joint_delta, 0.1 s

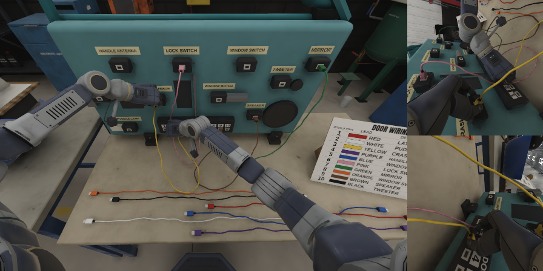R joints -8 51 -46 51 39 -40 -70, 650 124 135, 72 -3 -70, -4 100 -8, 3, tips 17 33 124, 16 59 125, 6 45 63, -10 43 56, -22 42 51. L joints 49 85 -85 74 110 -45 -90, 650 197 299, 67 0 -74, -1 100 -1, 3, tips 16 -33 125, 16 -58 126, 7 -45 63, -10 -43 56, -22 -42 51. Torso joints 590. Base. Head 0 48. Camera 106 2 710, 67 0 -74, 0 -100 0

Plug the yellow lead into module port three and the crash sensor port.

R505501507487527515474497t501531487i506471486m500500500r500500500l501499501 L490497502481500504490497t502468486i506529486m500500500r500500500l501500500 B500500500 E501500
